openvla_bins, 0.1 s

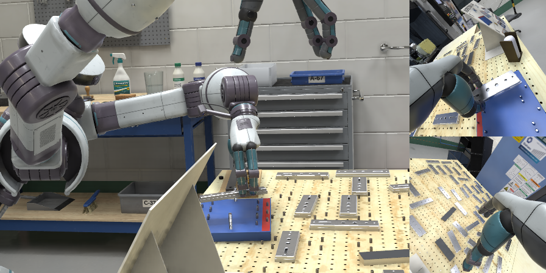R 125 -143 1100, 6 98 19, 99 -9 15, 119, tips 21 -14 152, 30 130 154, 6 130 155. L 96 117 1556, 9 99 6, -9 -5 99, 33, tips 22 -33 152, 33 -86 154, 9 -86 154. Camera 521, -6 -98 -19

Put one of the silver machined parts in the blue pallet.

128 128 128 128 128 128 255 128 128 128 128 128 128 128 128 128 125 135 124 129 140 129 38 128 128 128 128 128 128 128 128 128
